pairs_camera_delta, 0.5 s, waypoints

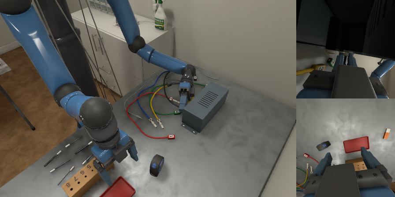R -81 211 589, 19 80 57, -69 52 -50, 94. L 163 51 921, -22 87 -45, -27 -49 -83, 17. Base. Camera 1553, -5 -70 -71

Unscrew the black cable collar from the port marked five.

R: position x=+0 y=+0 z=+0 | L: position x=+0 y=+0 z=+0 rotation rx=-1.6 ry=-1.5 rz=+1.6 grip=+15 | base forward=+0 left=+0 turn_left=+0.0
